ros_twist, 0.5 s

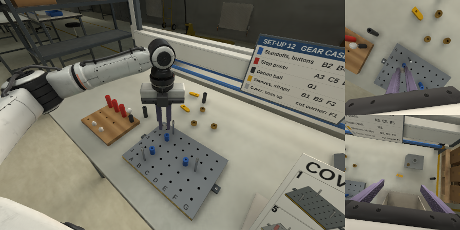R 438 -334 309, 28 -9 -95, -31 -95 0, 128. L 494 198 100, 0 0 -100, 38 -92 0, 16. Base. Camera 148 30 499, 69 27 -67, 37 -93 0

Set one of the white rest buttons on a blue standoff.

right_twist: {linear: {x: 0.000, y: 0.000, z: 0.000}, angular: {x: 0.00, y: 0.00, z: 0.00}}
right_gripper: {position: 0.128}
left_twist: {linear: {x: 0.002, y: -0.009, z: -0.037}, angular: {x: 0.00, y: 0.00, z: 0.00}}
left_gripper: {position: 0.000}
cmd_vel: {linear: {x: 0.000, y: 0.000}, angular: {z: 0.000}}
